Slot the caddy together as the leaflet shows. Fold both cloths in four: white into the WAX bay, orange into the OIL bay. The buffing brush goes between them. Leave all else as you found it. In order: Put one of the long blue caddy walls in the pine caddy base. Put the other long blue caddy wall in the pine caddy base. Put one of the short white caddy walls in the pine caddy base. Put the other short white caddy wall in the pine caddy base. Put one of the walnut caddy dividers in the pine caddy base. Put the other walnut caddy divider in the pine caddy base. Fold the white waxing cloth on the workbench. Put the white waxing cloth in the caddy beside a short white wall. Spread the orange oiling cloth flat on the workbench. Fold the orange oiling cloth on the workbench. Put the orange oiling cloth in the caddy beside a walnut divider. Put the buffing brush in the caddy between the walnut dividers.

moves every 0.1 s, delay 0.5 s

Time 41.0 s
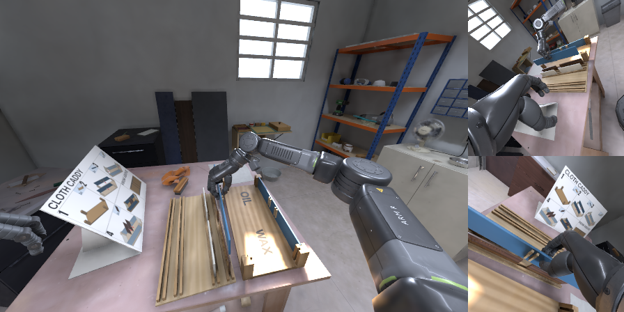C526 R490592364494600500402495480001t515538624i524554626m506554625r490543556l478542551e577551327 L409563286514598516437521425054t515488624i524419625m506419625r490460566l479461560e366574210 E477524

R500499499
hold
hold
hold
hold
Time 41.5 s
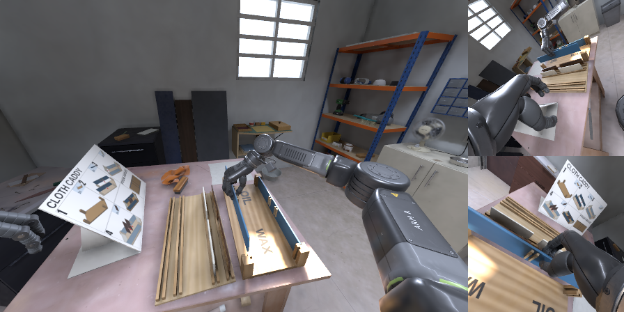C526 R501596367495600499402495481001t515538624i524554626m506554625r490543556l478542551e584552324 L409562286514598516437521425054t515488624i524419625m506419625r490460566l479461560e366573210 E477524

Rt501516495i498490496m500494498
R500498498
hold
hold
Rt502516494m500492496
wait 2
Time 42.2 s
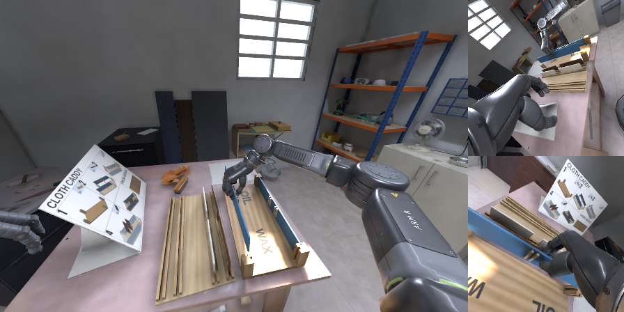C526 R501596367495600499402495481001t515538624i524553626m506554626r490543556l478542551e584552324 L409562286514598516437521425054t515488624i524419625m506419625r490460566l479461560e366573210 E477524

R500501499501503501500
R500503499502506502500
R501504499502508503500
R502503499502507503500
R501502499501505502500
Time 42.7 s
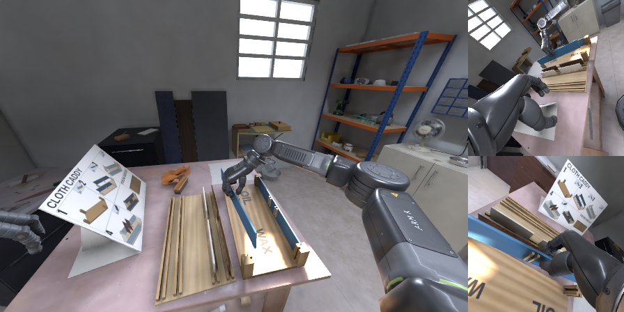C526 R501596367495600499402495481001t514538624i524553625m507555626r490543556l478542551e584552324 L409562286514598516437521425054t515488624i524419625m506419625r490460566l479461560e366573210 E477524

hold
hold
Rt503516494
hold
hold
